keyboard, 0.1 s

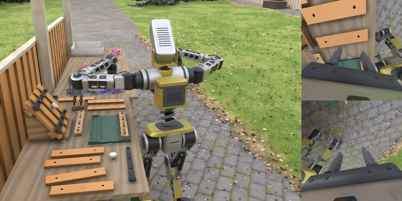R 203 671 2126, 0 100 0, 44 0 90, 58. L -252 672 1879, 0 100 0, 97 0 -25, 56. Base. Camera 818, 0 37 93, 100 -1 0

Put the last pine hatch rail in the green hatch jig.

R> a1 B 0 0 2.7
